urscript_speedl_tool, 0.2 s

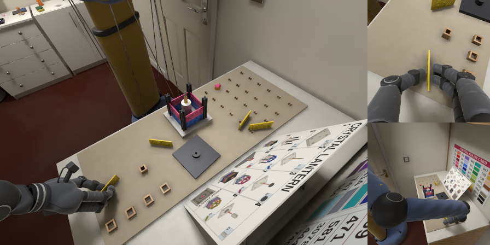R -300 552 166, 30 89 33, 82 -7 -57, 13, tips 0 -19 176, 15 17 178, -15 17 178. Base. Camera 1472, -6 79 61, 100 7 0

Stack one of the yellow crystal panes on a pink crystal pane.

speedl(in_tool([0.002, -0.001, -0.001, 0.00, 0.00, 0.00]), a=5)
rq_move(241)
set_thumb([0.000, 0.020, 0.000])
set_index([0.000, -0.016, 0.000])
set_middle([0.000, -0.019, 0.000])
set_base([0.000, 0.000, 0.00])
